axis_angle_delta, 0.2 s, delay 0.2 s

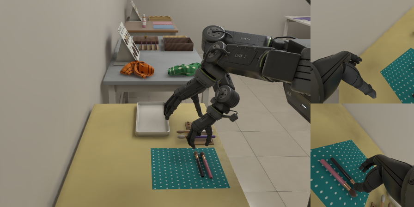R 440 -32 74, 0 0 -100, 98 21 0, 40, tips 12 13 105, 20 66 106, 6 65 105, -8 34 54, -18 34 48. L 526 123 270, 0 0 -100, -100 0 0, 81, tips 13 10 103, 18 -89 104, 3 -89 105, -11 -90 102, -24 -88 86. Base. Camera 635 969 663, -3 -92 -39, -100 3 1

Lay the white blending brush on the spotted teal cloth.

right position: -0.7 -4.9 0.2; rotation: 0.00 0.00 1.00 21.1; gripper: 4.0; thumb: 0.0 0.0 0.0; index: 0.0 0.0 0.0; middle: 0.0 0.0 0.0; ring: 0.0 0.0 0.0; little: 0.0 -0.1 0.1
left position: 0.0 0.0 0.0
base: 0.0 0.0 0.0
